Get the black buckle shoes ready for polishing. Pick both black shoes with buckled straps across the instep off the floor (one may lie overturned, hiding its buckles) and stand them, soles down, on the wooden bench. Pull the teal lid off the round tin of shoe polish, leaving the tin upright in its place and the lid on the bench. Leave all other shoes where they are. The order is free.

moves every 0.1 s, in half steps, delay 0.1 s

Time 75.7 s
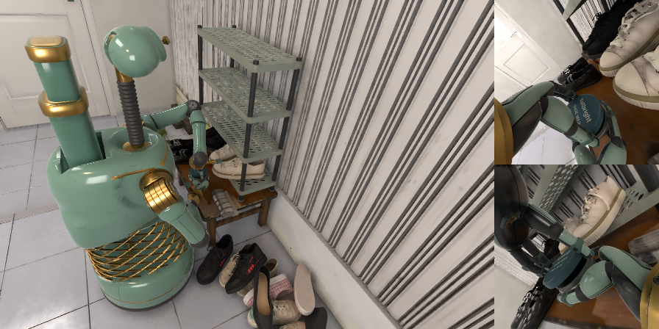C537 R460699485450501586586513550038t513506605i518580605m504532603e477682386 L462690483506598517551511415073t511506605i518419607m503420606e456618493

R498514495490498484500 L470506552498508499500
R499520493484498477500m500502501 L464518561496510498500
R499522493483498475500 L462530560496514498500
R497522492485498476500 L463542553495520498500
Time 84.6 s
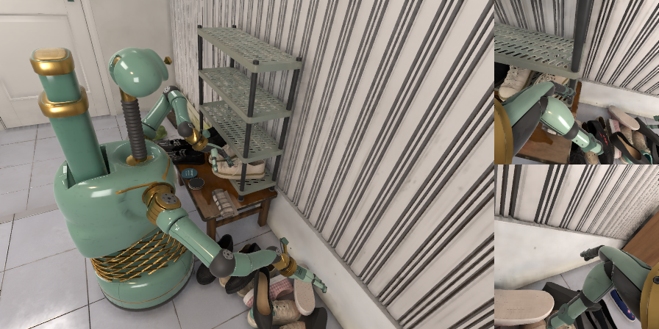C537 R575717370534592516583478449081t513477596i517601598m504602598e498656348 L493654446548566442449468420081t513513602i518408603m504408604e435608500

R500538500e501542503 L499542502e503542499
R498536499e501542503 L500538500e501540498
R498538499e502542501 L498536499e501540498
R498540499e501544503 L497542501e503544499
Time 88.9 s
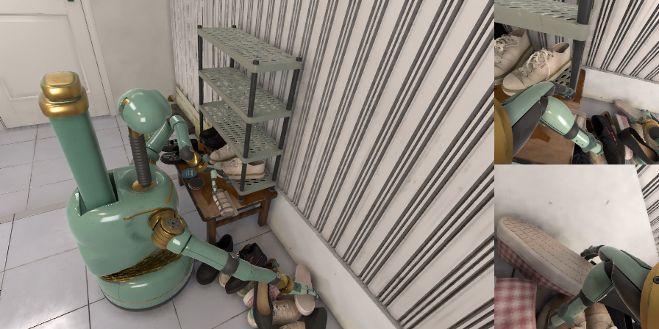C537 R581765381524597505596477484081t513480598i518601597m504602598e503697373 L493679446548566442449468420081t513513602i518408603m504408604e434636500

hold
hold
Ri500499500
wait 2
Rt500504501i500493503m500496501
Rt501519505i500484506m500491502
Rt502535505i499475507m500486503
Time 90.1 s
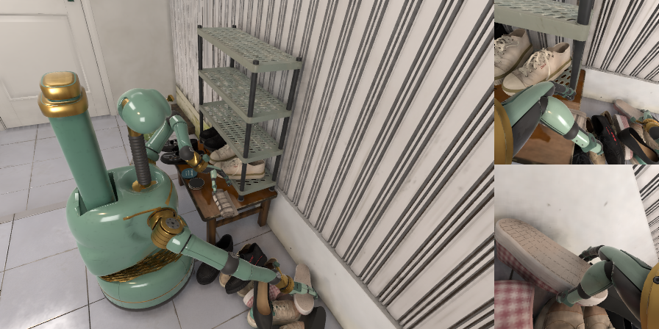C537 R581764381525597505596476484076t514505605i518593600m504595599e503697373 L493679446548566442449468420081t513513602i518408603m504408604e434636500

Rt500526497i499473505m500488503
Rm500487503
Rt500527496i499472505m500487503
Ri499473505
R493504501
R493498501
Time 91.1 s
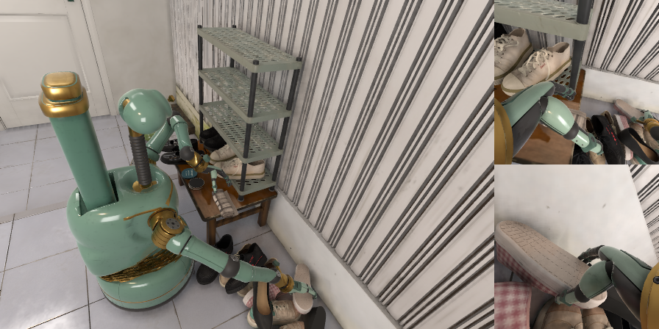C537 R581762381524597505596477484076t514503605i517590602m503591602e503695369 L493679446548566442449468420081t513513602i518408603m504408604e434636500

R496476500t500543495i500468505m501484503
R496478500
R496484498
hold
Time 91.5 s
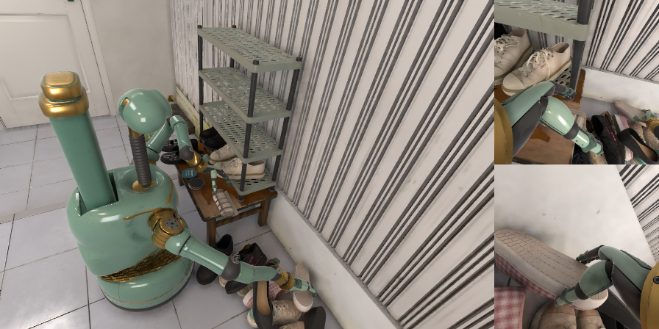C537 R580757381524597505596477484075t513501606i518588605m503589605e504691365 L493679446548566442449468420081t513513602i518408603m504408604e434636500

hold
Rt502545494i498471503
hold
R497494503498500499500
R498492505496500500500
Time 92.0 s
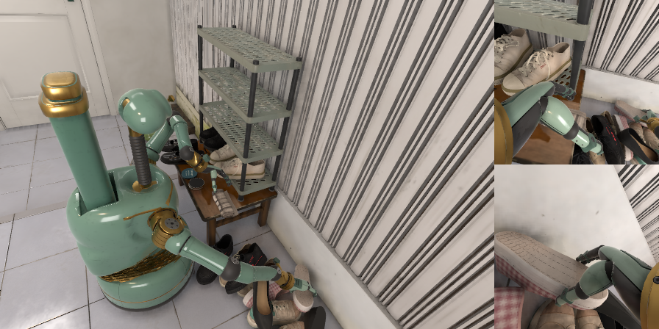C537 R580757381524597505596477484073t513502606i518586605m503591605e504690364 L493679446548566442449468420081t513513602i518408603m504408604e434636500

R499488508491500500500
R498484510486498502500
R495478515483498503500
R494476519479498502500
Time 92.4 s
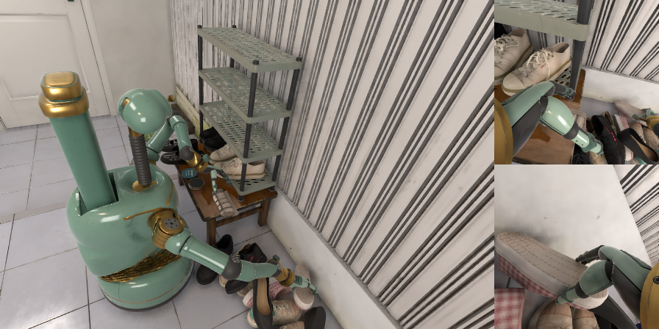C537 R580755382523597500596477486073t513503606i518586605m502591605e505689365 L493679446548566442449468420081t513513602i518408603m504408604e434636500

R495476522479498504500e506496516
R495476522479496504500
R492478523479496504500
R494478524479498502500
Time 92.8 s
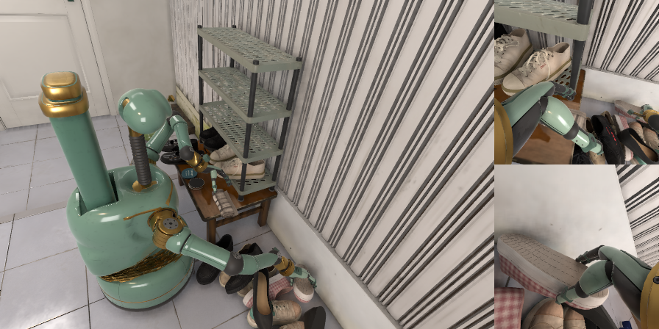C537 R579750386521597485597478491072t514504607i518585606m502591605e506686367 L493679446548566442449468420081t513513602i518408603m504408604e434636500

R495480526479498502500t501543493i498475502
R495480526479498504500
R493482525479498504500
R493482525479496502500
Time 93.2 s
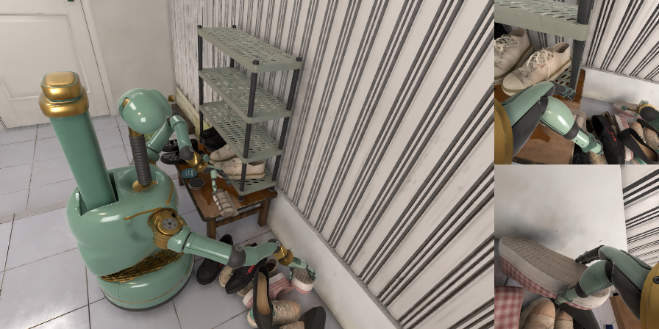C537 R578746391519594471598479496072t514504607i518584606m502591605e508685373 L493679446548566442449468420081t513513602i518408603m504408604e434636500

R495482526479496502500m503482500
R495482526479498502500
R494482528481498503500
R495480526482498501500
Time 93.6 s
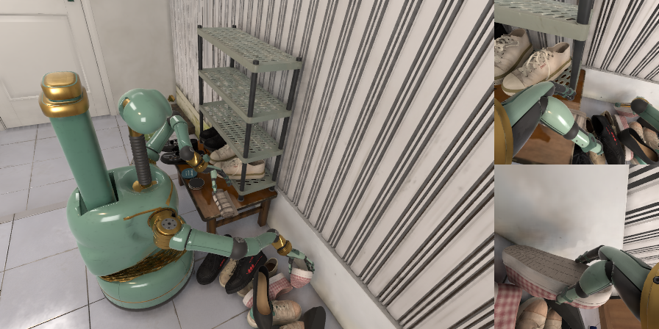C537 R577742396519588457598480502071t514504607i518583606m502592605e509684380 L493679446548566442449468420081t513513602i518408603m504408604e434636500

R494480524485498500500
R495484522487498501500
R496488514491500500500
R497492507494500499500t501544492i498478502m503482500
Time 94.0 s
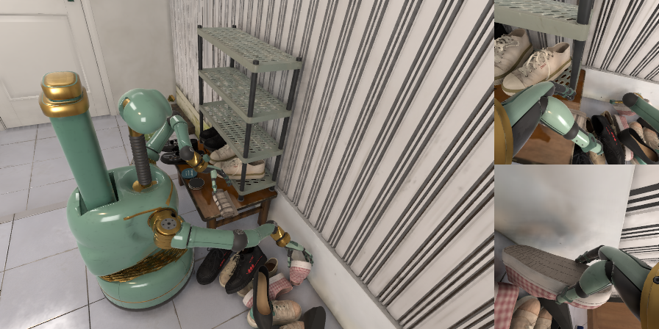C537 R576739401518583447598482506071t514504607i518583606m502592604e508683387 L493679446548566442449468420081t513513602i518408603m504408604e434636500

R498494505
hold
hold
hold
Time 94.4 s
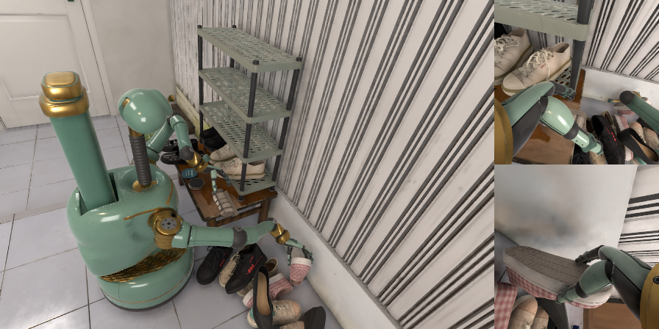C537 R576738403518581445598482506071t513505607i518584606m503592604e508683389 L493679446548566442449468420081t513513602i518408603m504408604e434636500

hold
hold
R496496498
hold
hold
R498498499
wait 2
R497494501
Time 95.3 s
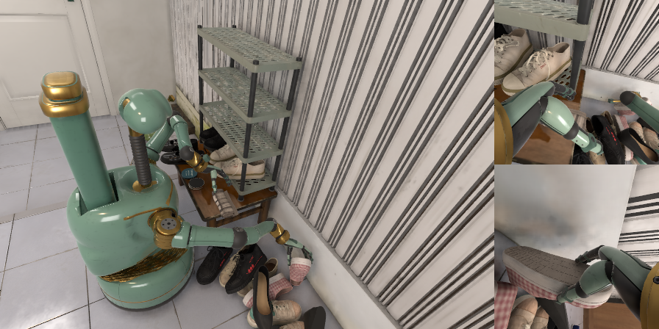C537 R576738402518581445598482506071t513505607i518584606m503592604e508683389 L493679446548566442449468420081t513513602i518408603m504408604e434636500

R497488503500498500500
R494480504500496500500
R492474507500496500500
R489466510500496500500i497479502m504481501
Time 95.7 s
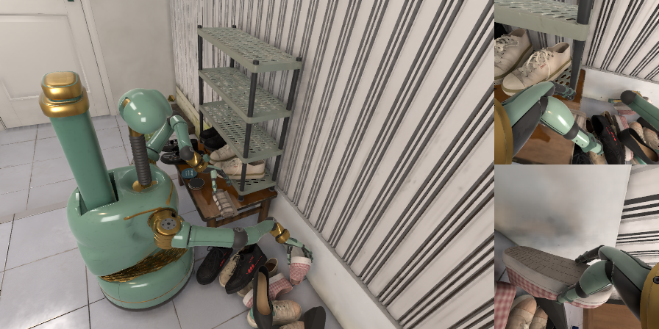C537 R575736403519581445598482508071t513505607i518584606m503592604e509681387 L493679446548566442449468420081t513513602i518408603m504408604e434636500

R487458514500494500500
R484450515498492499500
R483446514498492499500
R481446513500490500500
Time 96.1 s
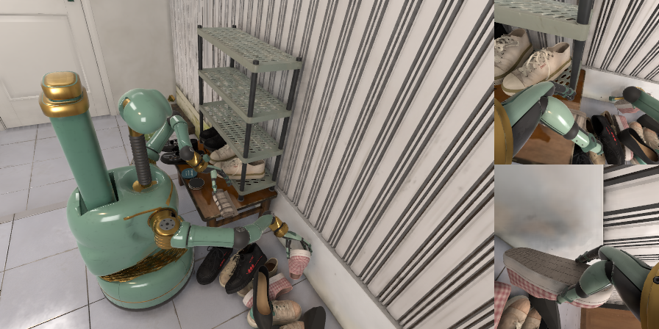C537 R573727406522581446598482512071t513505607i518584606m504592604e510676384 L493679446548566442449468420081t513513602i518408603m504408604e434636500

R478448514500488500500e501478474
R476446515500486500500t503543492
R474444515500486500500
R472442514500486500500
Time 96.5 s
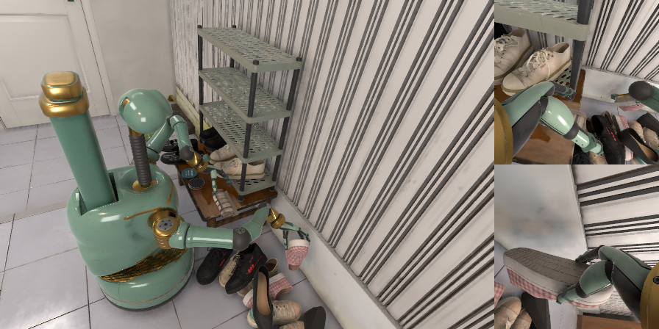C537 R569716409527581448596482521071t513505607i518584606m504592604e510670378 L493679446548566442449468420081t513513602i518408603m504408604e434636500

R470442513500484500500
R468442512500482500500
R468442512500482500500
R466442511500482500500
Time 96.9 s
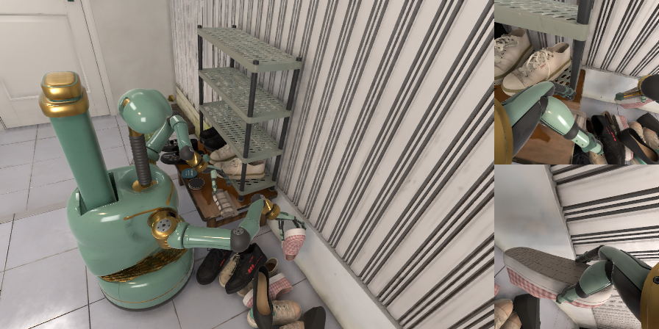C537 R562704412533581452593482533071t513505607i518584606m504592604e509663372 L493679446548566442449468420081t513513602i518408603m504408604e434636500

R465442510500482500500 Lt500504498i500496498m500496498
R464442508500480500500e491482481 L502498496499500497500t500506497i500494497m500494497
R464444506500480500500e491486481 L508498493497502492500
R463446505500480500500e489484480 L517496486494504484500i500498498
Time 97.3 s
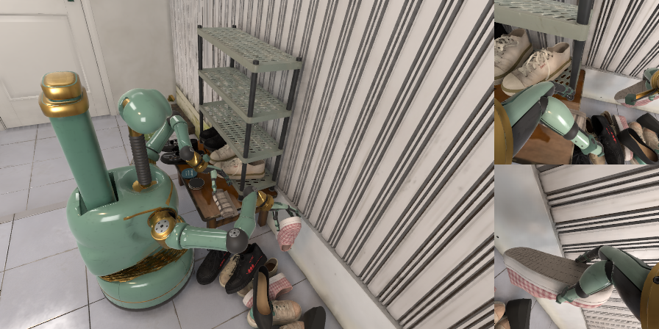C537 R555691414540581458587482546071t513505607i518584606m504592604e506658367 L493679446549565442449468421081t513516601i518405601m504405602e434636500

R459446503498480499500e489482482 L524494480492508479500
R457446503500482500500 L528494477489508475500
R458446501499482502500 L530494476489508475500
R457448498499480502500 L530494478490508474500
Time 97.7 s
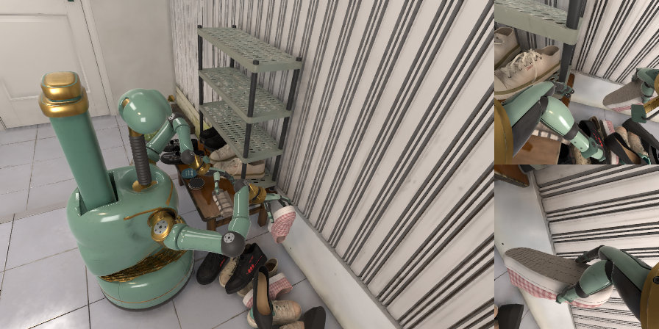C537 R547680415546581464579481559071t513505607i518584606m504592604e504654362 L498678442554554436441471425081t513519599i518403600m504402601e438638500

R455450497500480500500 L529494480488508473500
R455450497500480500500 L529494480488508473500
R457452498500480500500 L530494483488506473500
R461458498500484500500 L529494484489504471500
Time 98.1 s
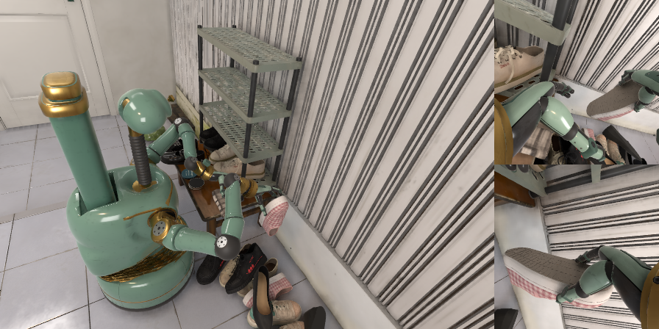C537 R538669415551581471569482570071t513505607i518584606m504592604e500650357 L506676437559538429431478431081t513519599i518403599m504402601e443644500

R466464498500486500500 L526496485489504471500
R472470498500488500500 L524496487488504473500
R479476497500492500500 L522496490489504475500
R486482498500494500500 L517496492492504483500
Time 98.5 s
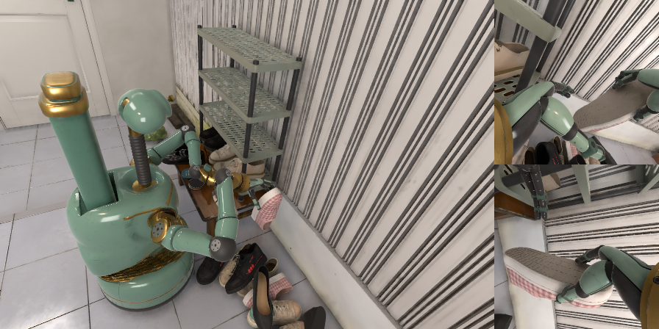C537 R530661414554581477560482578071t513505607i518584606m504592604e497648355 L512674433562519424425487435081t513519599i518403599m504402601e449652500

R489490500 L509498495496502489500
R493494501
hold
hold
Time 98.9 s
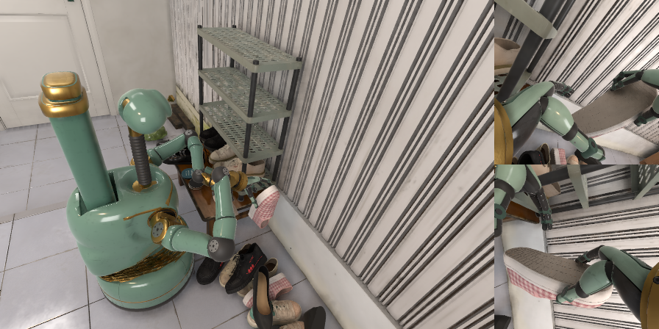C537 R528659414554581478558482579071t513505607i518584606m504592604e497647354 L514674432562511422423492437081t513519599i518403599m504402601e451657499

hold
hold
hold
R499500502
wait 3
L503498497498500495500
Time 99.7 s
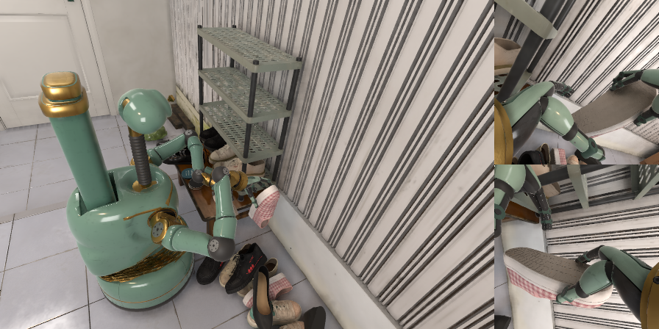C537 R528659414554581478558482579071t513505607i518584606m504592604e497647354 L514674432562511423423491437081t513519599i518403599m504402601e451657499

L509498495494500489500
L515496491491500481500
L521496488490500474500
L524496485490500469500
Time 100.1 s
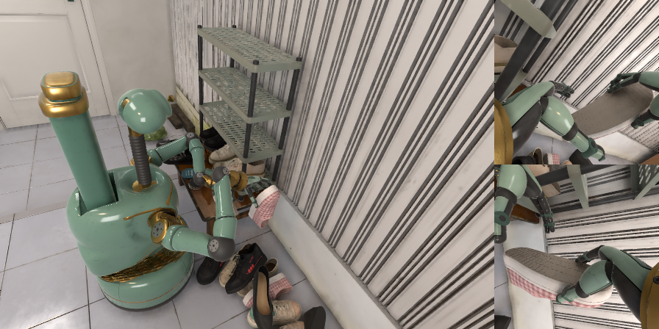C537 R528659414554581478558482579071t513505607i518584606m504592604e497647354 L517673431563503422422495437081t513519599i518403599m504402601e453661498

L526496481490502469500
L525494478489502475500
L524492476493500481500
L525492474496500489500
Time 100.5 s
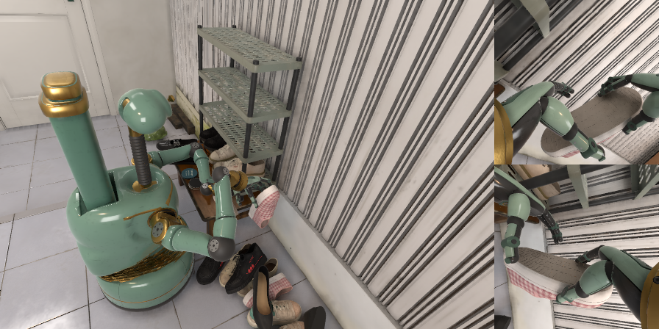C537 R528659414554581478558482579071t513505607i518584606m504592604e497647354 L523671427561483422422507438081t513519599i518403599m504402601e458670493

L522492475498500495500
Rt503542493m502481501 L520492474499500497500
L519492473
L517492477
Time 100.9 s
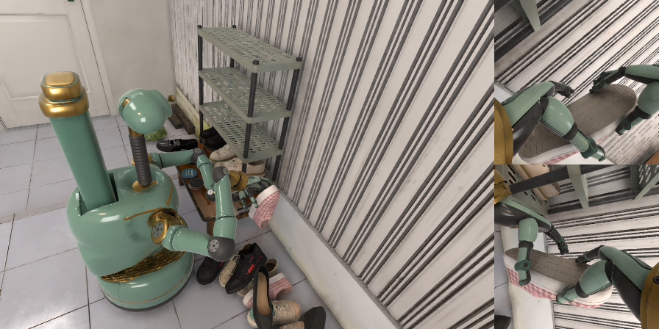C537 R528659414554581478558482579071t514505607i518584606m504592604e497647354 L528670421559479423423510438081t513519599i518403599m504402601e461672486

L512494483
L504496491
hold
hold
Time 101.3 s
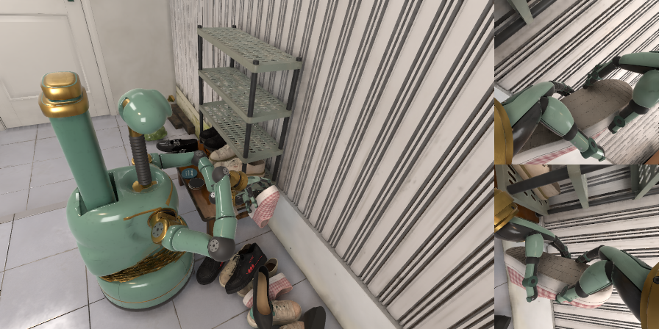C537 R528659414554581478558482579071t515505607i518584606m504592604e497647354 L531669417560479423423510438081t513519599i518403599m504402601e463672482

L499500502t500495502i500503502m500505503
Lt500494503i500504503m500506503
Li500504503m500506503
Li500506503m500506502
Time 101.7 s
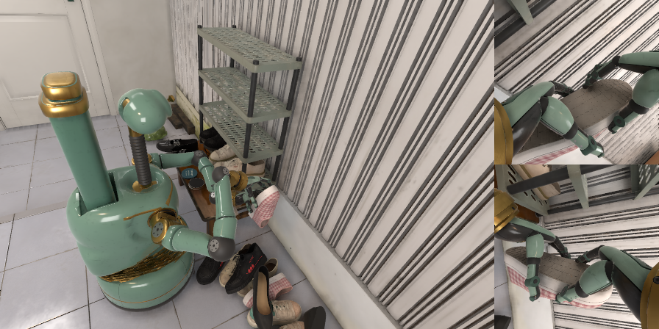C537 R528659414554581478558482579071t515505607i518584606m504592604e497647354 L531669417560479423423510438081t513515601i518406602m504407604e463672482

Lt500498501i500507503m500505501
Rt501542493 Lt500500499m500505501
Lt500501499i500499500m500506500
Lm500505500
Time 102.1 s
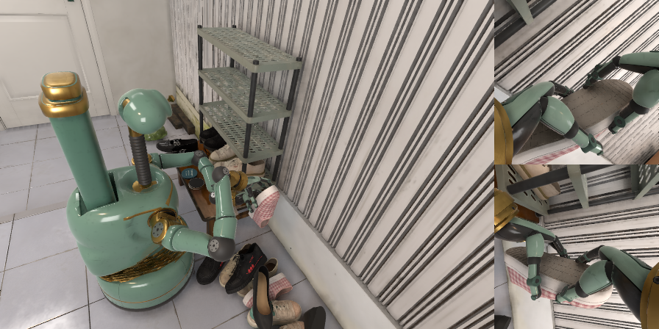C537 R528659414554581478558482579071t514505607i518584606m503592604e497647354 L531669417560479423423510437081t513513602i518411604m504413605e463672482

Lm500505500
Lt500501500m500505500
Lm500505500
Li500502501m499500500
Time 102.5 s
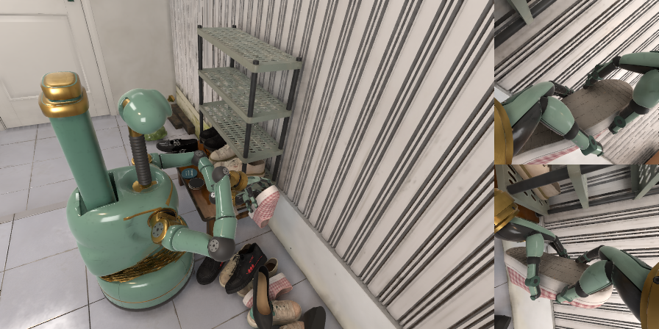C537 R528659414554581478558482579071t514505607i518584606m503592604e497647354 L531669417560479423423510438081t513515601i518409604m504419605e463672482

Lt500484504i499513504m500505501
Lt501466504i499524505m500512500
Lt501455499i499532503m500517498
Lm500517498
